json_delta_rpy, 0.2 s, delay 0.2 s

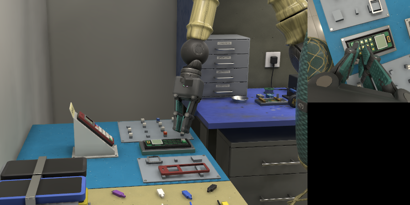R 536 -74 59, 22 36 -91, 85 -52 0, 11. Camera 753 1124 440, -11 -96 -25, -99 11 0

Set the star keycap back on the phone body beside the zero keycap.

{"arm": {"position": {"x": 1.6, "y": 0.7, "z": -2.1}, "rotation": {"roll": -2.4, "pitch": 1.9, "yaw": -7.3}, "grip": 0.08}}
